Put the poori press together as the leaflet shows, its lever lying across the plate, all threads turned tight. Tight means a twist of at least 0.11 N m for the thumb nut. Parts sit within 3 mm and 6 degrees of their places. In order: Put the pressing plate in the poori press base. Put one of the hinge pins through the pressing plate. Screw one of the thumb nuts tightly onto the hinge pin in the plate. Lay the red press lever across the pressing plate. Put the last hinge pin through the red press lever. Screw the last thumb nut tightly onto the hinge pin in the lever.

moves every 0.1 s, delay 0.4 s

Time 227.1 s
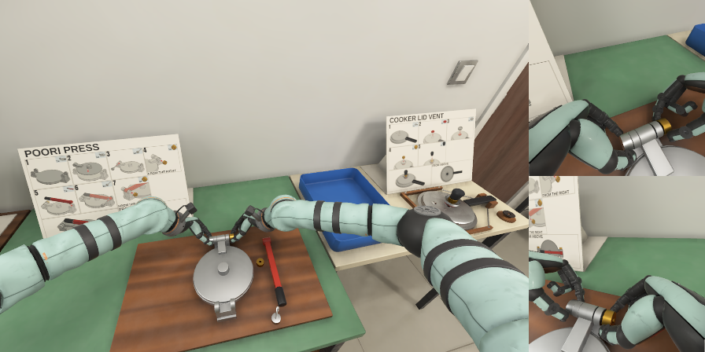C539 R480640353433567467480526594010t513523604i513555605m506537557e575580313 L463640350566570472518449416014t514479604i513444605m506463559e403578277 E487533

R498501502473501494500t501511497 L498497495527499506500m500500497
R500500504468501492500m500500497e478461527 L498497494533499506500i501512497m500500497
R501500505466501492500e473483515 L499497494535500507500i501511497
R501500504464500492500t501512496i501491497m500500497e465497508 L502498493536501506500m500500497e477519474
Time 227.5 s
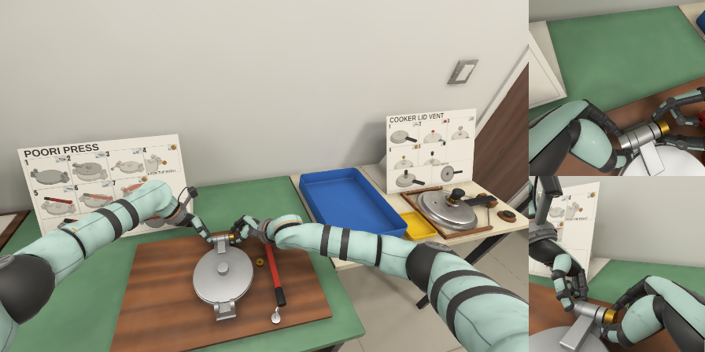C539 R479640352429568482479505598007t513526604i513555605m505536561e580594303 L463640350568559457515431429009t512476604i513446605m505463561e416578284 E487533

R501500503464499493500t501508498i501494499m500500499e458501506 L504498494535501505500t499492499i501507498m500500499e487545464
R500500501469499494500t500502500i500499500m500500501 L502499495531500505500t499499500i500502500m500500501e497552462
R499499500480499496500t501500500i500501500 L500499496521499504500t500501500i501500500
R500497498500500500500t501500500i500502500 L500499499501500499500t500502500i500499500
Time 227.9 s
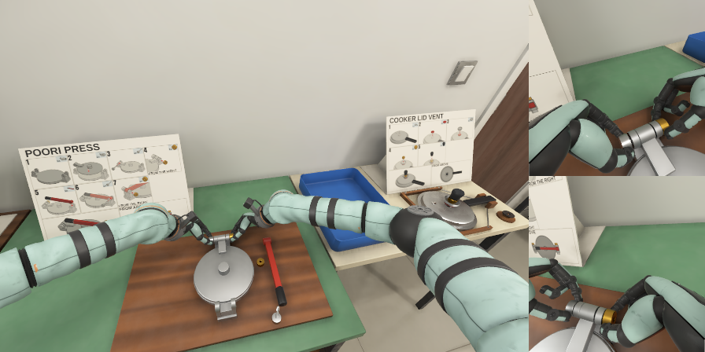C539 R480640354435559451484552584007t513525604i514553604m505536557e573581314 L463640350560579492520476405008t514476604i513447605m505463557e400576276 E487533

R501497497519500503500 L501501501482500496500
R503497497531500505500 L500500503469499494500
R503497496536500507500 L498499505464499494500e516465534
R502496495536500508500i500499499 L497498505464499494500m500500501e526484528
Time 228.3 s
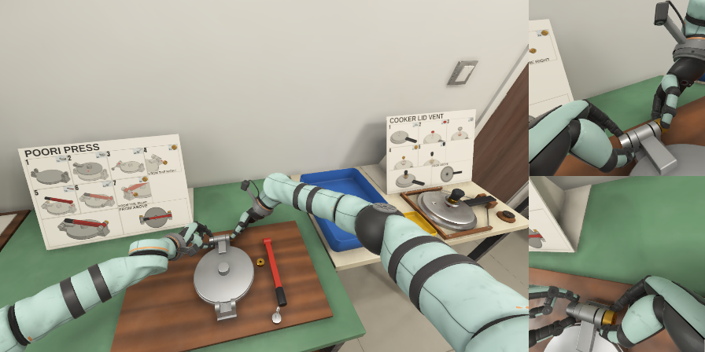C539 R480640354439541432488580559009t512523604i513554605m505536558e557581315 L464640349556581520519511403010t514477604i513444606m505463558e397593262 E487533

R499497493534499508500t499501500i499502501m500500503e526525482 L499498503464500493500t499500500i500501500m500500504
R498498493532499508500i499499501m500500505e520547471 L500498503467501493500m500500504
R501499496528501507500t500505499i500499500m500500504e512549467 L501499502472501494500t499495499i501506498m500500502
R501499498513501503500t501510498i501492498m500501500 L501498499488500497500t500490498i501510497m500500498
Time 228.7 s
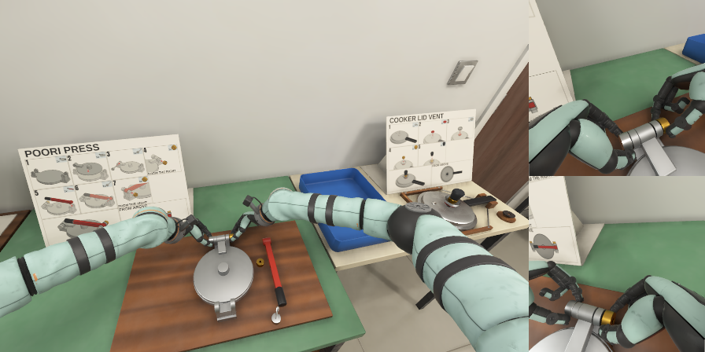C539 R480640354435563458483542589011t514522605i514555605m505536558e571579314 L463641350563576485520466408012t514478604i513444605m505463558e399580274 E487533

R500500500492501499500t501514496i502488496m500500497 L501497496509500502500t501486497i502512496
R499500501476501495500 L499497496524500506500m500500497
R500500504468501493500t501512496i501488496m500500497e479454531 L498497495531500507500i502512497m500500497
R501500505465501492500m500500497e473474519 L499497494534500507500
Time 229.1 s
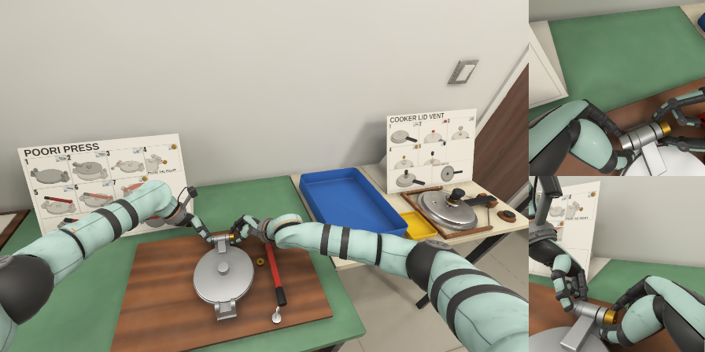C539 R480639352429569485479500598009t513524604i513556605m505536562e581594303 L463640350570556455514428432010t513478604i513447605m505464561e416578284 E487533

R501500504464500492500t501513496i501489497e467494510 L501498493536500507500m500500497e473514475
R500500503463499492500t501511497i501493498 L503498493537501506500t499491497i501509497e483541464
R500499502467499493500t500504499i500498499m500500501 L503498494533501505500t499497499i500503499m500500501e494552461
R500499501476500495500t501500500i500501500 L501499496525500504500t500502500i501501499
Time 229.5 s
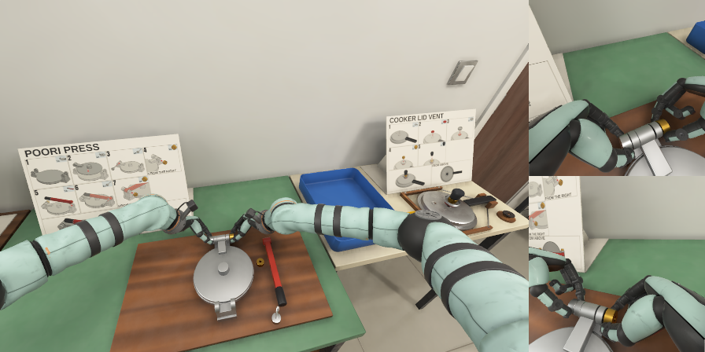C539 R480640353433564462482536591007t513525604i513553604m505537558e576582312 L463640350563574479519459411009t514476604i513447605m506463557e404577279 E487533

R501498499496500499500t501499500i500502500 L500500499505499500500t500503501i501500500
R502497497516500503500 L500500501484499496500t500503501i501499500
R503497496529500506500 L500500503471500495500t500502500
R503497496535500507500 L498500505465499494500t500500499e514462536
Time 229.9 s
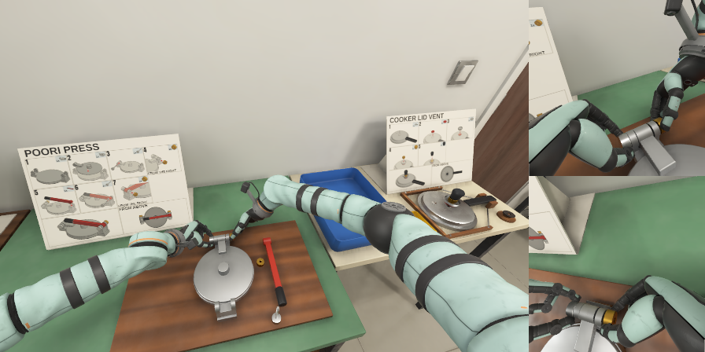C539 R480640353439543434488578562008t512524604i513554604m505536557e561580315 L464639349556581518519509402009t514476604i513445605m506464556e396590264 E487533

R502496496536500507500i500499500 L497498505464499494500e524481529
R499497494534499508500i500498500e524515487 L499498503465500493500m500500501
R498498493532499508500i499499501m500500505e520541474 L500498502467501493500t499501501i499504500m500500505
R500498495529500507500t500503499i500501500m500500504e514550468 L501499502471501494500t499498500i499503499
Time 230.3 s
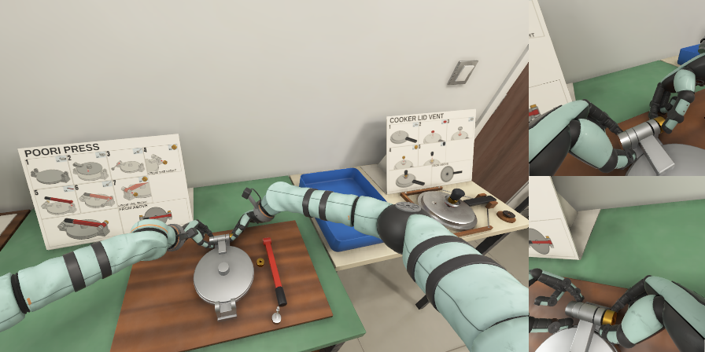C539 R480640353436557448485557580011t513523605i513555604m505537558e567580315 L463640350560580498520482404013t514479605i514444605m506464557e396584269 E487533

R502498498518501504500t500508498i501495499m500500502 L502499500482500496500t499493499i500507498m500500502
R500499500497501500500t501513497i502490497m500500497 L501497497503500501500t500486497i501512496m500500497
R499501501480501496500t501511497m500500497 L499496496520500505500t501486496i502512496m500500497
R499500502472501494500t501511497i501489497m500500497 L499497495529499506500t501488497m500500497
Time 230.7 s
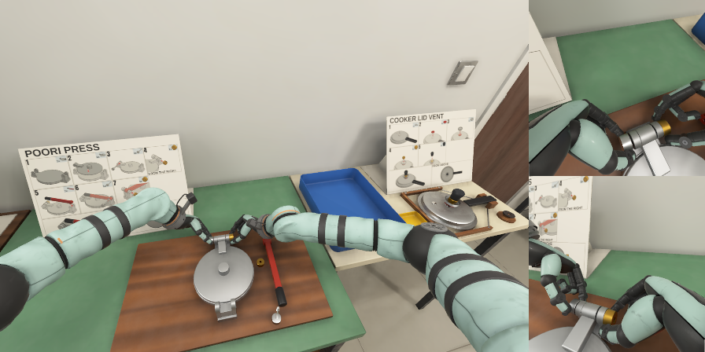C539 R480640352430568479479509597010t513523604i513556605m505536560e579587308 L463640350568561460515435426012t514479604i513446605m506464560e409578281 E487533

R500500504468501492500m500500497e476467522 L499497494533500506500t501488497i502512496m500500497
R501500505465501491500t501511497i501489497e470489512 L500498493535500507500
R500500503462500492500i501491497 L503499493536501507500e480529469
R500500502465499494500t500506498i500496499 L504499494534501505500t499495499i501506499e491550462
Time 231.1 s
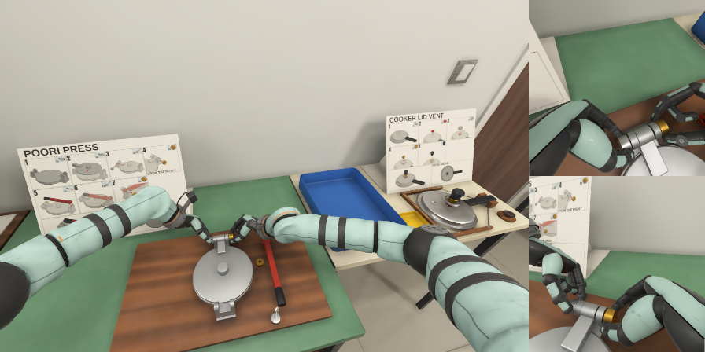C539 R480640352431567472480519596007t513527604i514555605m505536559e579588308 L463640350566567467517443419008t513476604i513447605m506464559e409578281 E487533

R500500501471499495500t500501500i500501500m500500501 L502499495530500504500t499501500i500501500m500500501
R500499500480499496500t501500500i500502500 L500500496521499503500t499502500i500500499
Rt501500500i500502500 L500500497t500502500i500499500
R500499498498500499500
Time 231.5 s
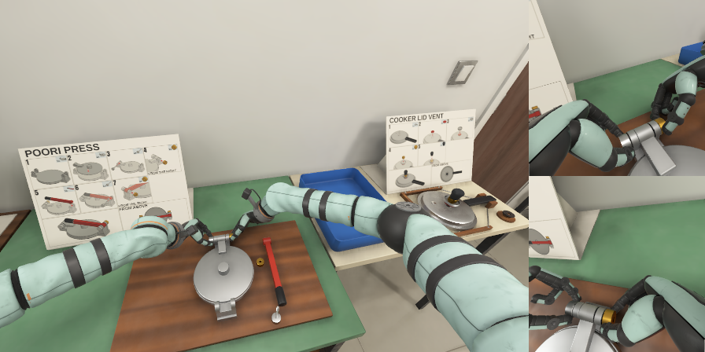C539 R480640353437551441486568572007t513525604i513553604m506536556e567580315 L463639350558581506519494402008t515476604i513447605m506464556e397582270 E487533

R501499498
R501498498 Li500501499
hold
R500498498503500500500 L501499500498500500500
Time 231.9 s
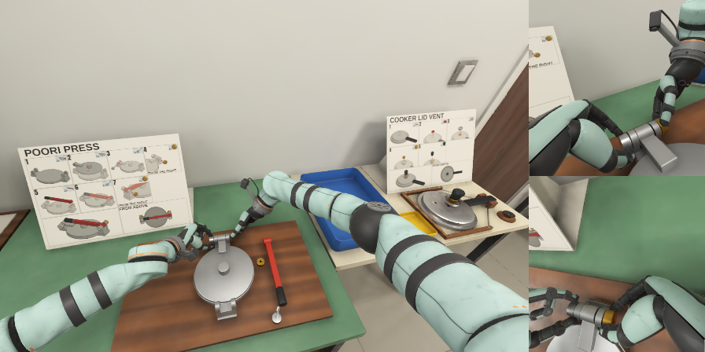C539 R480640354440538430489583555010t513524605i513556604m506536557e554580315 L464639349555579526519518404012t514478604i513445605m506464557e397597259 E487533

R501498498512500502500 L501499501489500498500i501502500
R502497497522500505500 L500499502478500496500
R503497497531500506500 L499499503468500494500
R502496497537500507500i500499500 L498498505463500494500e515460537
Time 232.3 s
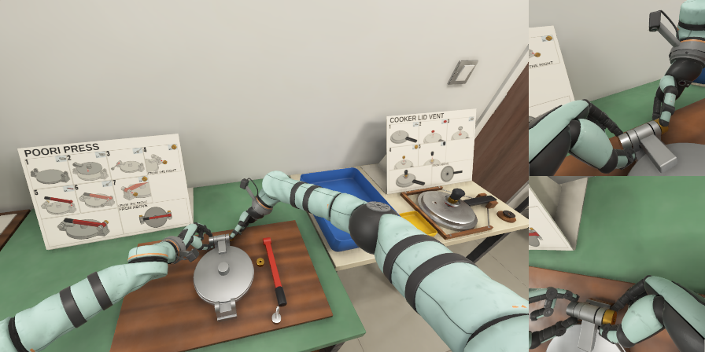C539 R480640353440538430489583555010t513524605i513556604m506536557e553580315 L464640349555579526520517404012t514478604i513445605m506464557e397597259 E487533

R502497495536500508500 L498497505464500494500e525480529
R500497493533499508500e525518486 L499498503466501493500i499500500
R499497493530499508500t499501500i500499501m500500505e520542474 L500499502468501493500t498500500i499502500m499500505
R500498496528500507500t499504499i500500501 L501499501472500494500t499495499
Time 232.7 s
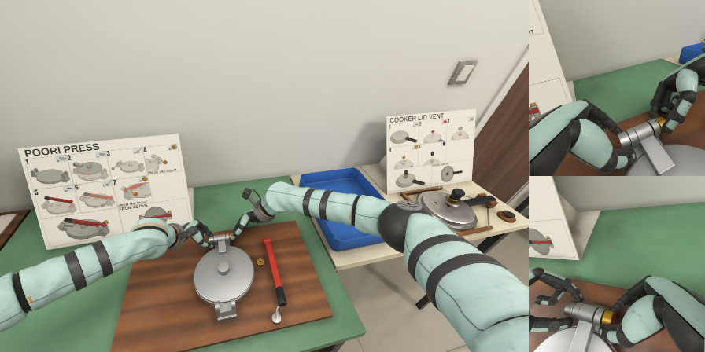C539 R480640354437558449485556582011t514522605i513556604m506536557e567579315 L463640350561579496520480404012t514479604i514446605m506464557e397584270 E487533

R501499498517501504500t500508498i501494499m500500502 L501498499484500497500t500490498i501507498m500500501
R500500500496501500500t501513496i502489496m500500498 L501497497505500501500t501486496i502511496m500500497
R499500501479501496500i502488496 L500497496521500505500t501488497m500500497
R499500502471501493500t501512496i501488496m500500497 L499497495529500506500t501488497i502512496m500500497
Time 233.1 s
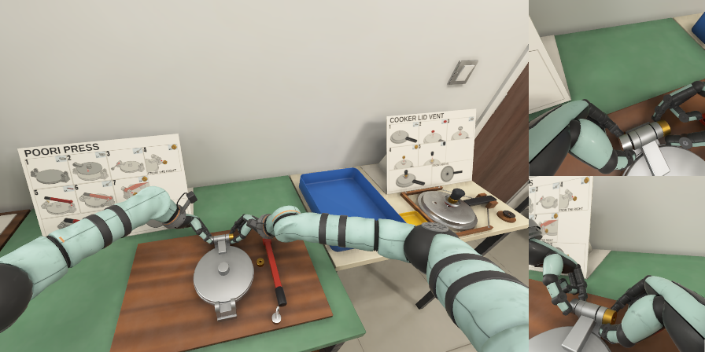C539 R480639352430568479479508597010t513523605i513556605m506536560e579587308 L463640350568561459515434426012t513479604i513446605m505464560e410579281 E487533

R500500505468501492500m500500497e475466523 L499497495532500506500m500500497
R501500505466501492500t501512497e471490511 L500498494534500507500
R501500503463500492500i501491498m500500498 L503499493536501506500i501511497m500500498e480529469
R500500502465499493500t501507498i501496499m500500499 L503498494534501505500t499494499i500505499m500500499e491549462
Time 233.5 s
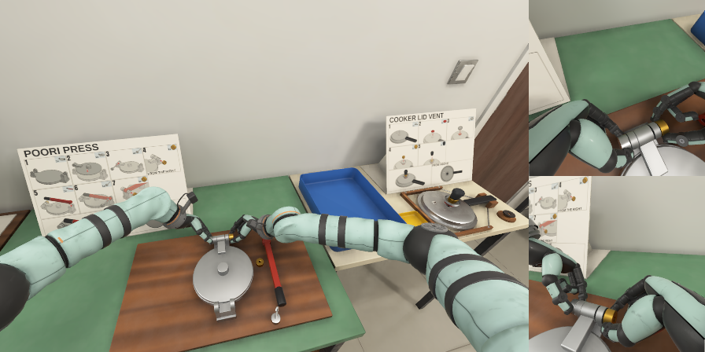C539 R480640352431567472480520596006t513526604i514554605m506536559e579587308 L463640350566568467517444419008t513476604i513447605m505464558e409578281 E487533

R499500501471499494500t501500500i500501500m500500501 L501499495530499505500t499501500i500501500m500500501e501549463
R500498499487500497500t501499500i500501500 L501500497514499502500t500502500i501500499e503523483
R501497497509500502500i500501500 L500500500492500498500t500502500
R502498497525500505500 L500500502475500495500
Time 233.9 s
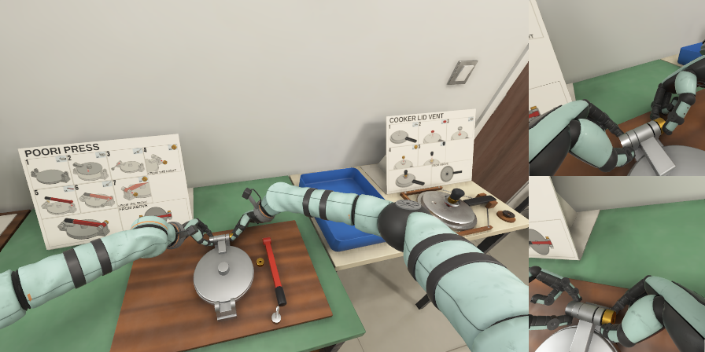C539 R480640354437551441486568572007t512525604i513553604m506536556e567579315 L464639350558581506519494402008t515475604i513446605m505464555e397583270 E487533

R503497496535500506500 L499499504465499494500e510458537
R503496496537500507500t500501499 L498499505462499493500i500501500e522475531
R501497494534499508500i500499500e527509490 L499498503465500493500e530489527
R498498492532499508500t499501500i499501501m499500505e523538477 L500498503468500493500t499500500i499498501m500500506
